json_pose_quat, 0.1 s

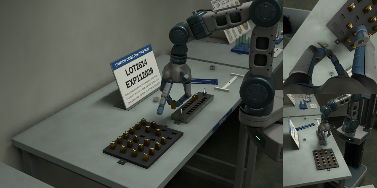R 463 -31 996, 8 0 -100, 77 -64 6, 9, tips 0 -14 156, 106 0 152, 0 14 157, -111 0 148. Base. Camera 706 1186 1604, -9 -90 -42, -99 11 -3
{"arm": {"position": [0.463, -0.031, 0.996], "rotation": [0.016, 0.904, 0.426, 0.034], "gripper": 0.009, "thumb": [0.000, -0.014, 0.156], "index": [0.106, 0.000, 0.152], "middle": [0.000, 0.014, 0.157], "ring": [-0.111, 0.000, 0.148]}, "base": [0.000, 0.000, 0.000]}

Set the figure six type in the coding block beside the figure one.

{"arm": {"position": [0.428, -0.076, 0.995], "rotation": [0.026, 0.903, 0.425, 0.051], "gripper": 0.000, "thumb": [0.000, 0.012, 0.138], "index": [0.102, 0.000, 0.154], "middle": [0.000, -0.025, 0.124], "ring": [-0.104, 0.000, 0.152]}}
